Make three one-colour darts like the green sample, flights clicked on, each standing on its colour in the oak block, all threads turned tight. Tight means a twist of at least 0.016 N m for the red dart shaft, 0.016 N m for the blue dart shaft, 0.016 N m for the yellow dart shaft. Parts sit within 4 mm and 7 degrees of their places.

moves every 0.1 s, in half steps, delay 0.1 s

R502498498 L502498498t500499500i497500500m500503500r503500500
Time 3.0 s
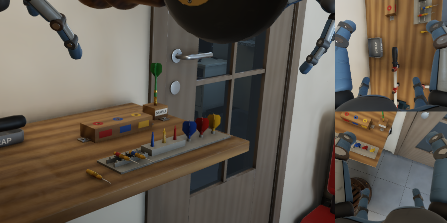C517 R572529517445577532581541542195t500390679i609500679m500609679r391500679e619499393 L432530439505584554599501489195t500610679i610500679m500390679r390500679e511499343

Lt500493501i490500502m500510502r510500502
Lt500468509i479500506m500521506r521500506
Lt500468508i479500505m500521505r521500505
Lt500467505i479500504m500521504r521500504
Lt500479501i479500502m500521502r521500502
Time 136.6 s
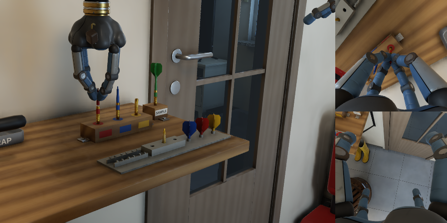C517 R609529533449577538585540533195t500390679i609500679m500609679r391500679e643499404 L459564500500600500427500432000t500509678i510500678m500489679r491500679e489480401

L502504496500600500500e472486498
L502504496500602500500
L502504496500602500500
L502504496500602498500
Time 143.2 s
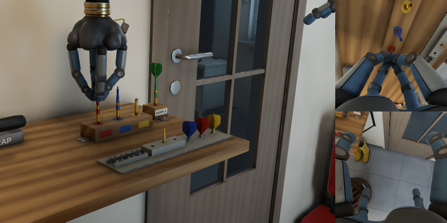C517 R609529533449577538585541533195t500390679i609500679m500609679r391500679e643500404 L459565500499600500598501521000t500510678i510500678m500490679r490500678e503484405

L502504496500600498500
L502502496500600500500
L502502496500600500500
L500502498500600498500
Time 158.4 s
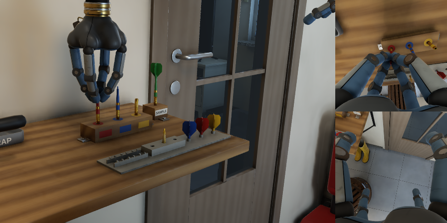C517 R609529533449577538585540533195t500390679i609500679m500609679r391500679e643499404 L459565499500600499518501598002t500511679i511500681m500489680r489500681e508484407

Lt500479486i471500478m500531478r528500478
Lt500479487i471500479r529500479
L502502498
L502506498502508500500r528500480
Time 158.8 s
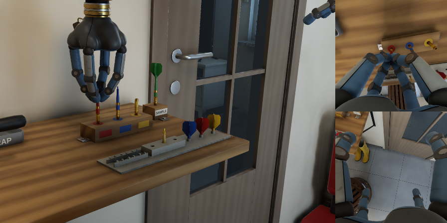C517 R609529533449577538585540533195t500390679i609500679m500609679r391500679e643499404 L459565500500600499518501598000t500509678i509499679m500490679r490500679e508484407

L502504498502546500500
L502504496500582500500
L500504498500596500500
L498504498500600500500
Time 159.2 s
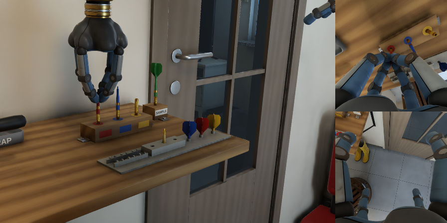C517 R609529533449577538585541533195t500390679i609500679m500609679r391500679e643499404 L459565500500600500556500583000t500509679i509499679m499490679r490500679e507485407

L500504496500600500500e478494496
L502504496500600500500
L500504496500600498500
L500504496500600498500
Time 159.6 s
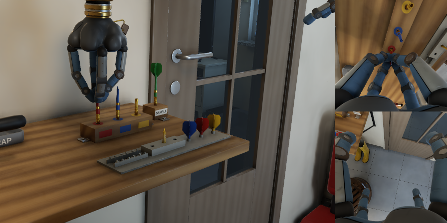C517 R609529533449577538585541533195t500390679i609500679m500609679r391500679e643499404 L459565500499600500598501522000t500509679i509499679m499490679r490500679e504484405

L500504496500600500500
L500504496500600500500
L500504496500600500500
L500504496500600500500e476494498
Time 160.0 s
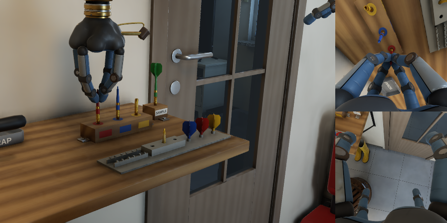C517 R609529533449577538585541533195t500390679i609500679m500609679r391500679e643499404 L459565500500600500581501441000t500509679i509499679m499490679r490500679e500483403

L500504496500600500500
L500504496500600500500
L500504496500598500500
L500504498498598500500
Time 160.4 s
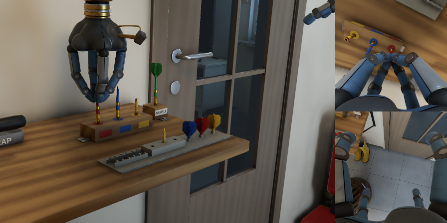C517 R609529533449577538585540533195t500390679i609500679m500609679r391500679e643499404 L459565500500600501528501404000t500509679i509499679m499490679r490500679e497483402

L500504498498600500500
L500504498500600500500
L500504496500600498500e474488498
L502504496500602500500
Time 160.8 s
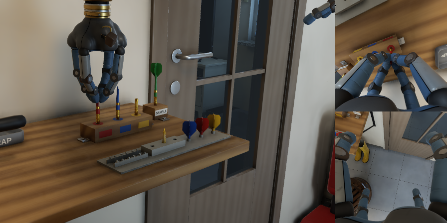C517 R609529533449577538585541533195t500390679i609500679m500609679r391500679e643499404 L459565500500600500447500416000t500509679i509499679m499490679r490500679e491481401

L500504496500602500500
L500504498500604500500i472502480m502530479r528499480
L500504498500604500500
L502504496500604500500
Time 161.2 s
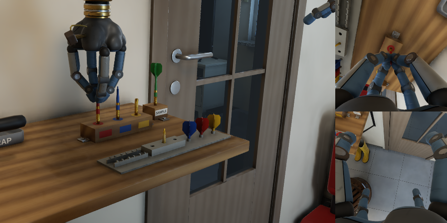C517 R609529533449577538585540533195t500390679i609500679m500609679r391500679e643499404 L459566500500600500405500468000t500509679i509499679m499490679r490500679e488480400

L502506496500604500500e470482500
L500510496500602500500
L500510496500602500500
L502512496500592498500
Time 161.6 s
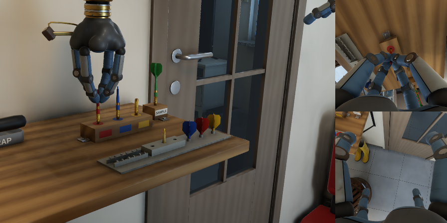C517 R609529533449577538585541533195t500390679i609500679m500609679r391500679e643499404 L459566500499600500410500544000t500509679i509499679m499490679r490500679e482476400

L500512496500556498500
hold
hold
L502510496t500481488i473502481m502529480r527498481
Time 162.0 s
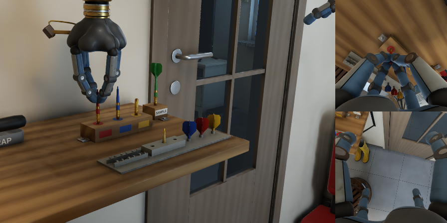C517 R609529533449577538585540533195t500390679i609500679m500609679r391500679e643499404 L459566500500600500430500571000t500509679i509499679m499490679r490500679e479474399

L504506496t500491495i486501492m501515492r514499492
L504500496t500501500i499500500m500501500r500501500
L502498496i501500500m500499500r499500500
Lt500501499i501500499m500499499r499500499
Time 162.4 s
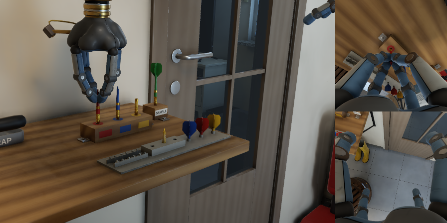C517 R609529533449577538585540533195t500390679i609500679m500609679r391500679e643499404 L459565500500600500430500571002t500511679i510499680m499489680r488500680e479475399

Lt500501499i502500499m500498499r499500499
Lt500503499i503500499m500497499r497500499
Lt500509500i510500500m501490500r491500500
Lt500509500m501491500
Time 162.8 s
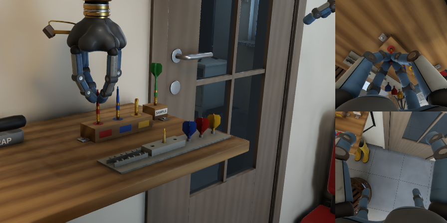C517 R609529533449577538585540533195t500390679i609500679m500609679r391500679e643499404 L459566500500600500430500571011t500515678i515499678m499485679r485500678e479475399

Li506501500m501494500r494500500
Li503501500r498500500
Lt500502500i502500500m500498500r498500500
hold
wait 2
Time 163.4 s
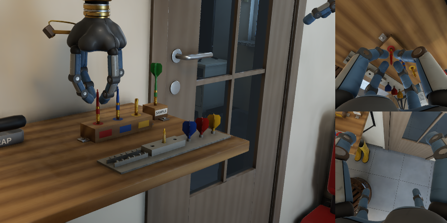C517 R609529533449577538585540533195t500390679i609500679m500609679r391500679e643499404 L459566500500600500430500571025t500523678i522500679m500478679r478500679e479475399

L502488498t500498500i498500500m500503500r502500500
L502476496t500498499i497500498m500504498r503500498
L506462494500492502500t500492497i488500494m500513494r512500494
L514456492500480500500t500500501i499500499m500501499r501500499
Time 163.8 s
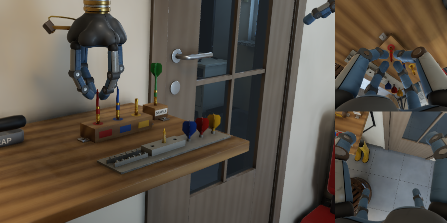C517 R609529533449577538585540533195t500390679i609500679m500609679r391500679e643499404 L460561499500600500428500569017t500519677i518500676m500483677r482500676e479475397

L530462486500458500500t500495497i492500496m500509496r508500496
L544474479500434500500t500502502i505500504m500495504r495500504
L556492475498418500500t500497498i498500499m500502499r502500499
L560502473498408500500t500491496i489500494m500511493r511500494
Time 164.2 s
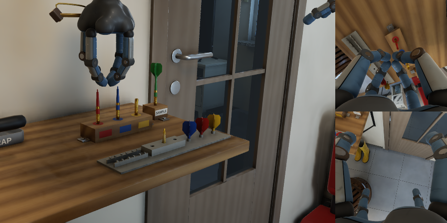C517 R609529533449577538585540533195t500390679i609500679m500609679r391500679e643499404 L466555496500600501408500539013t500518677i516500676m500485677r484500676e483480393

L562514471498404500500t500502502i504500502m500496502r497500502
L560522471500402500500
L560526471500400500500
L560528471498400500500t500502501i503500502
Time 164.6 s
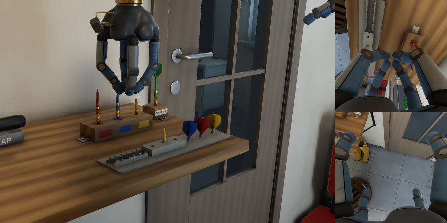C517 R609529533449577538585540533195t500390679i609500679m500609679r391500679e643499404 L481559489500600501409501457018t500519679i519500678m500482678r482500678e502490386

L560528471498404500500
L556528473500406500500
L552532475500406500500
L548534477498410500500
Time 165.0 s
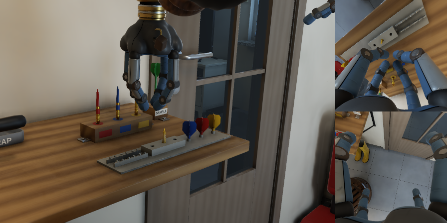C517 R609529533449577538585540533195t500390679i609500679m500609679r391500679e643499404 L492565484501600500453501412019t500520679i520500679m500481679r481500678e513494383

L536528480498430500500
L524520486500452500500
L512510492500476500500
L504502496500492500500
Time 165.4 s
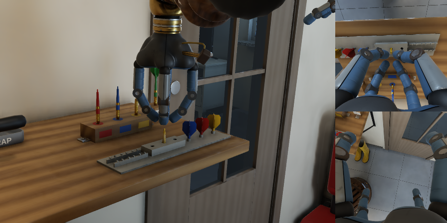C517 R609529533449577538585541533195t500390679i609500679m500609679r391500679e643499404 L499571481501600500499500400019t500520679i520500679m500481679r481500678e521496379

hold
L500498498
hold
L500506496
L500514496
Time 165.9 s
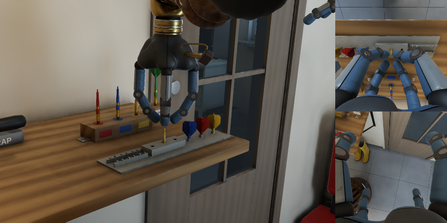C517 R609529533449577538585540533195t500390679i609500679m500609679r391500679e643499404 L499571481500600500500500400019t500520679i520500679m500481679r481500678e522497379

L500522496
L500528496
L500530496
L502526498
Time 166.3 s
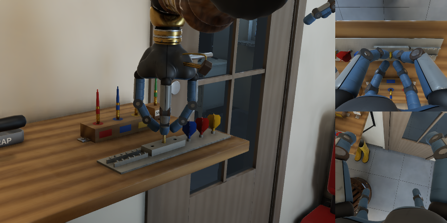C517 R609529533449577538585540533195t500390679i609500679m500609679r391500679e643499404 L499577480501600500500500400019t500520679i520500679m500481679r481500678e522497379

L502520498
L500514498e490500502
L500508498e490500502
Le494498502
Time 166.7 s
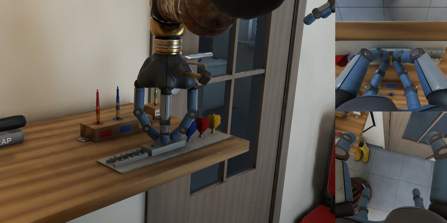C517 R609529533449577538585541533195t500390679i609500679m500609679r391500679e643499404 L499581480500600500500500400019t500520679i520500679m500481679r481500678e521497379

hold
hold
Lt500498500i498500500m500501500r501500500
Lt500494500i495500500m500505500r504500500
Li495500500
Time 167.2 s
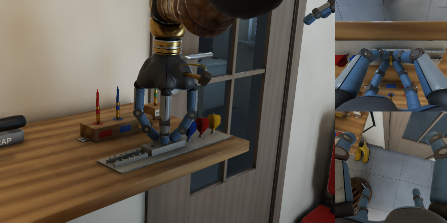C517 R609529533449577538585540533195t500390679i609500679m500609679r391500679e643499404 L499581481500600500500500400018t500518679i519500679m500481679r481500679e521497379

Lt500494500i494500500m500505500r505500500
Lt500494500i494500500m500505500r505500500
Lt500494500i494500500m500505500r505500500
Lt500494499i493500499m500506500r505500500
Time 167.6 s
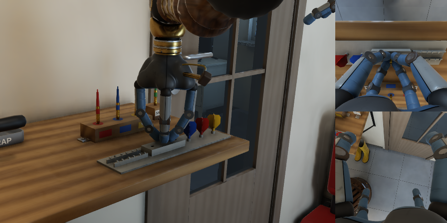C517 R609529533449577538585540533195t500390679i609500679m500609679r391500679e643499404 L499581481501600500500500400005t500511680i513500680m500487679r486500679e521497379

Lt500498498i493500498m500501499r506500499
Lt500499498r507500499
Lt500491495i489500493m500512493r510500494
Lt500483491i478500486m500524486r520500486
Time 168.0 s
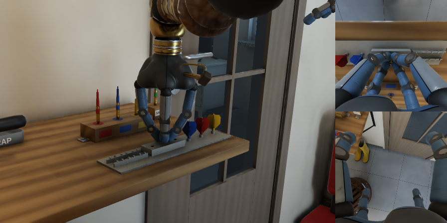C517 R609529533449577538585541533195t500390679i609500679m500609679r391500679e643499404 L499581481500600500500500400004t500510679i511500681m500487680r489500681e521497379

Lt500477486i469501477m500532478r529500477
hold
L500492498t500479487r528500480
L500486498m500531479
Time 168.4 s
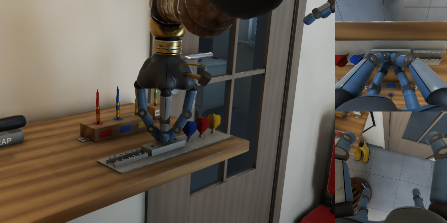C517 R609529533449577538585540533195t500390679i609500679m500609679r391500679e643499404 L499581481501600500500500400000t500508679i509499679m500489679r490500679e521497379

L498476502500492500500
L496468506500478500500
L492462518500456500500
L486460528500434500500
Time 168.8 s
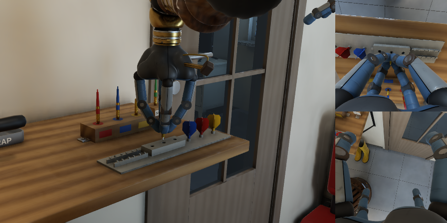C517 R609529533449577538585540533195t500390679i609500679m500609679r391500679e643499404 L499575482500600500512500401000t500507679i509499679m500488679r490500679e520496380

L482462536500420500500
L481464538500412500500
L479466540500410500500
L479470542500410500500
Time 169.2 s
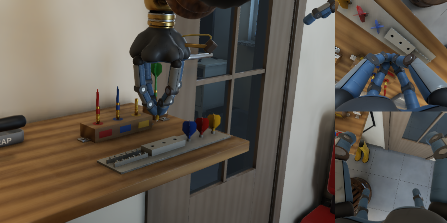C517 R609529533449577538585540533195t500390679i609500679m500609679r391500679e643499404 L494567492500600500574500432000t500507679i509499679m500488679r490500679e514493389

L479474544500408500500
L477474548502406500500e473476552
L475476548502404500500i470500478r528499480
L475478548500404500500
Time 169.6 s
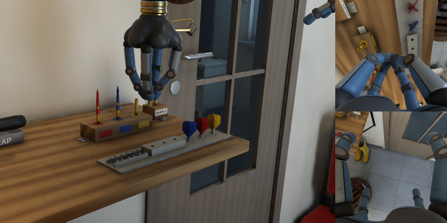C517 R609529533449577538585540533195t500390679i609500679m500609679r391500679e643499404 L490562501500600500599500488000t500507679i509499679m500488679r490500679e511490397

L477482550500404500500
L477486550500404502500
L477494548502408502500
L477502546502412502500
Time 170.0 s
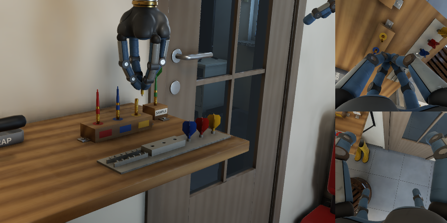C517 R609529533449577538585540533195t500390679i609500679m500609679r391500679e643499404 L484559512500600499582501558000t500507679i509499679m500488680r490500679e508483410

L482504536502428500500
L488502526502450500500
L492500512502472502500t500480487m501532478r528499480
hold
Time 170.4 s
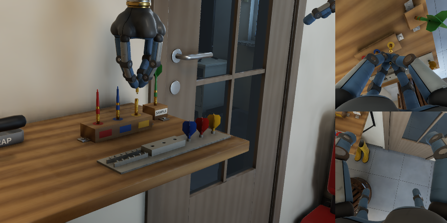C517 R609529533449577538585540533195t500390679i609500679m500609679r391500679e643499404 L481560520501600499546500589000t500507679i509499679m500488680r490500679e508477420

L500498496500498500500
L500498496500500500500
hold
L500502498
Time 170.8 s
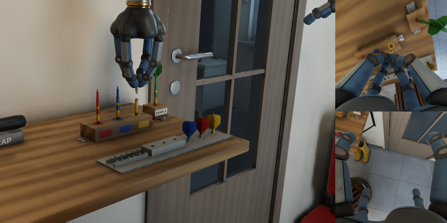C517 R609529533449577538585541533195t500390679i609500679m500609679r391500679e643499404 L481560520500600499544500590000t500507679i509499679m500488680r490500679e508477420

L500506498
L502510498
L502514498502500500500
L500514498
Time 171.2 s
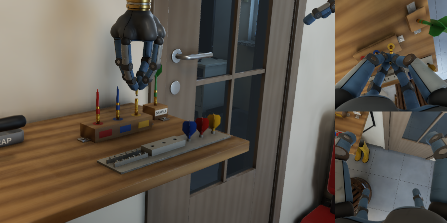C517 R609529533449577538585540533195t500390679i609500679m500609679r391500679e643499404 L481563521500600500544500590000t500507679i509499679m500488680r490500679e508477420

L500508496
L500504498
L502506498
L502506496500526500500e488492506
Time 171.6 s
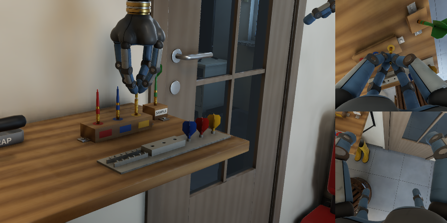C517 R609529533449577538585540533195t500390679i609500679m500609679r391500679e643499404 L481564521500600500544500590000t500507679i509499679m500488680r490500679e508477421

L502506494500568500500
L500506494500592500500
L500506494500600500500i470500479m501532477r528498480
L502506494498602498500
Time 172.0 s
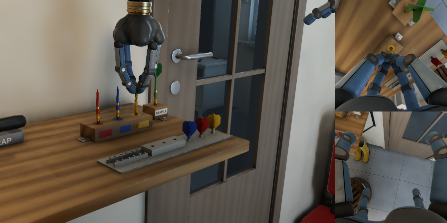C517 R609529533449577538585541533195t500390679i609500679m500609679r391500679e643499404 L481564521499600501582500557000t500507679i509499679m500488680r490500679e506476420

L502506494498600498500
L500506494500600500500e476492502
L500506492500602500500
L498506492498602498500
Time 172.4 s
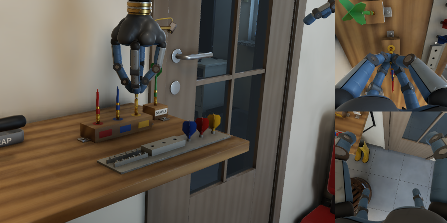C517 R609529533449577538585541533195t500390679i609500679m500609679r391500679e643499404 L481564521499600501599501484000t500507679i509499679m500488679r490499679e502475419

L500506494498600498500
L500506494500600498500
L500506494500600500500
L500506494500602500500
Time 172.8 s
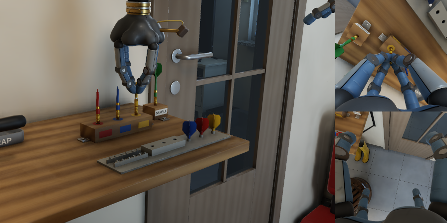C517 R609529533449577538585541533195t500390679i609500679m500609679r391500679e643499404 L481564520500600501560500420000t500507679i509499679m500488679r490499679e498474418

L500506496498602500500e478482510
L500506496498600500500
L498506494498600500500
L500506494500600500500
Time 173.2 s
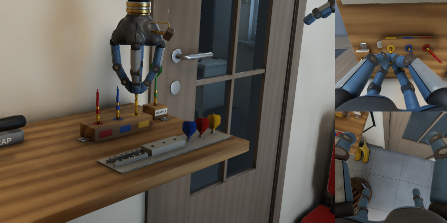C517 R609529533449577538585541533195t500390679i609500679m500609679r391500679e643499404 L481564520500600500489500401000t500507679i509499679m500488679r490499679e494472419

L500506496500600500500
L500506496498602500500
L500506496498602500500e478478512
L500506496500600500500
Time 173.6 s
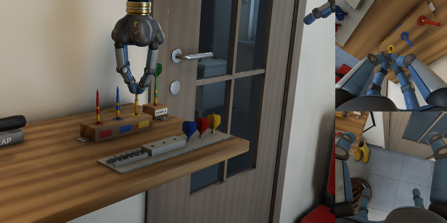C517 R609529533449577538585541533195t500390679i609500679m500609679r391500679e643499404 L480564520500600500423500436000t500507679i509499679m500488679r490499679e490470419

L500506496500600498500
L500504496500602498500
L500506496500602500500
L500506496500600500500
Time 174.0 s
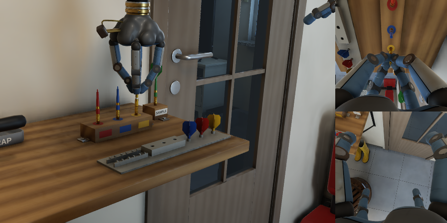C517 R609529533449577538585540533195t500390679i609500679m500609679r391500679e643500404 L480564521500600500400500507000t500507679i509499679m500488679r490499679e486467419

L500504496500600500500
L502504496500600500500
L502506496500586500500e488482512
L502506496500546500500
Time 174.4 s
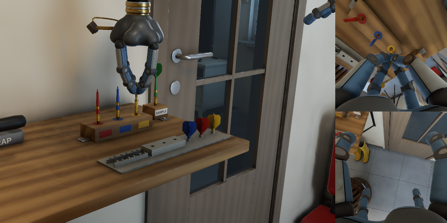C517 R609529533449577538585541533195t500390679i609500679m500609679r391500679e643500404 L480564521500600500431500572000t500507679i509499679m500488679r490499679e483464420

L502504496500514500500
hold
hold
L500502496t500488493i481500488m500521487r517498489
L502498494t500498499i497500498m500504498r503500498
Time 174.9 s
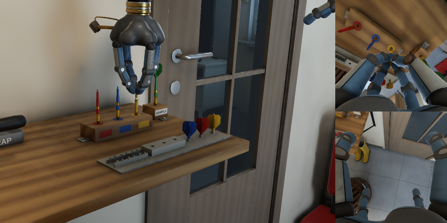C517 R609529533449577538585540533195t500390679i609500679m500609679r391500679e643500404 L480564521500600500441500581000t500507679i509499679m500488679r490499679e481463421

Lt500501500i501500500m500499500r499500500
L502498496t500501500i501500500m500499500r499500500
Lt500502499i501500499m500498499r499500499
L500498496500492500500t500502499i502500499m500498499r498500499
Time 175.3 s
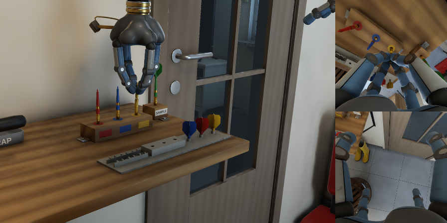C517 R609529533449577538585540533195t500390679i609500679m500609679r391500679e643500404 L480564520500600500441500581003t500510680i511499680m500486680r488500679e481463420

L500498496500458500500t500508499i507500499m500493499r493500499
L502498498500420500500r493500500
L504498498500404500500t500505500i504501500m500498500r496500501
L502498498500402500500r500500501
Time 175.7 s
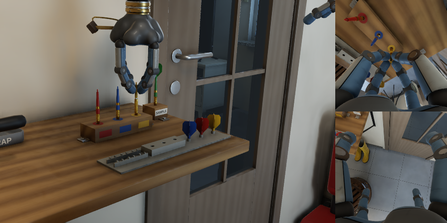C517 R609529533449577538585540533195t500390679i609500679m500609679r391500679e643500404 L480564520500600500419500558015t500516678i516499679m500482679r483500678e482465420

L500498498500402500500m500502500
L500500496500400502500e516506506
L500498496500400502500
L502498498500402500500
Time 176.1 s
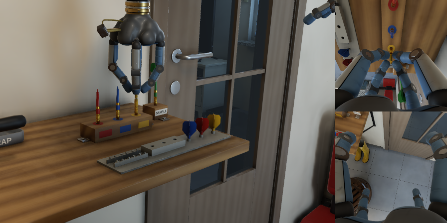C517 R609529533449577538585540533195t500390679i609500679m500609679r391500679e643500404 L480564520500600500401500486016t500518679i518500679m500482679r482500679e486468419

L502500498500402500500
L502498498500400500500
L502498496500400500500
L502498498500402502500
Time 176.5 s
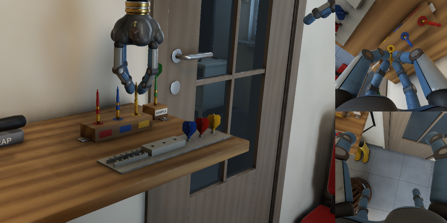C517 R609529533449577538585540533195t500390679i609500679m500609679r391500679e643500404 L481564520501600500445500416016t500518679i518500679m500482679r483500679e492471418

L500498498500402502500e514500510
L502498496500402500500
L498498498500400500500
L500500498500400500500
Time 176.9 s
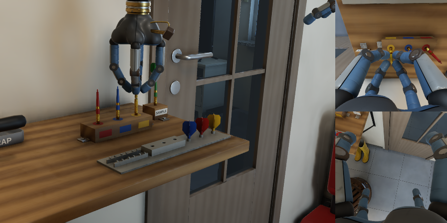C517 R609529533449577538585540533195t500390679i609500679m500609679r391500679e643499404 L480564520500600500508500400016t500518679i518500679m500482679r483500679e494473418

L502498496500402500500
L502498496500402500500
L502498498500402502500
L500498498500400502500
